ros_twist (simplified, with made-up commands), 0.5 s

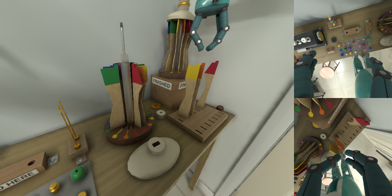R 479 -333 1062, -17 3 -99, -50 -86 6, 10, tips 0 -14 145, 12 13 146, -12 13 146. L 340 322 1126, 1 -1 -100, 0 -100 1, 126, tips 0 75 145, 12 -74 147, -12 -74 147. Base. Head -19 27. Camera 194 -30 1055, 84 -29 -45, -32 -95 0

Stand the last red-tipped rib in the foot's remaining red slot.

right_twist: {linear: {x: 0.025, y: -0.116, z: -0.012}, angular: {x: 0.00, y: -0.01, z: 1.06}}
right_gripper: {position: 0.010}
right_thumb: {thumb_x: 0.000, thumb_y: 0.000, thumb_z: 0.000}
right_index: {index_x: 0.000, index_y: 0.000, index_z: 0.000}
right_middle: {middle_x: 0.000, middle_y: 0.000, middle_z: 0.000}
left_twist: {linear: {x: 0.000, y: 0.000, z: 0.000}, angular: {x: 0.00, y: 0.00, z: 0.00}}
left_gripper: {position: 0.126}
left_thumb: {thumb_x: 0.000, thumb_y: 0.000, thumb_z: 0.000}
left_index: {index_x: 0.000, index_y: 0.000, index_z: 0.000}
left_middle: {middle_x: 0.000, middle_y: 0.000, middle_z: 0.000}
cmd_vel: {linear: {x: 0.000, y: 0.000}, angular: {z: 0.000}}
head: {pan: 0.00, tilt: 0.00}
